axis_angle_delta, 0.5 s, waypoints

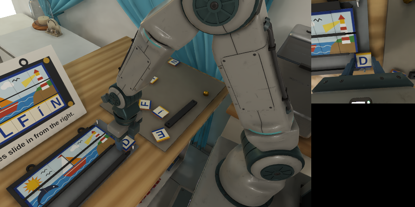R 439 43 20, 1 0 -100, -12 -99 0, 49. Camera 189 395 626, 29 -66 -70, -87 -48 9

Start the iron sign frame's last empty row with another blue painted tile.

position: 0.6 5.0 0.0; gripper: 6.4
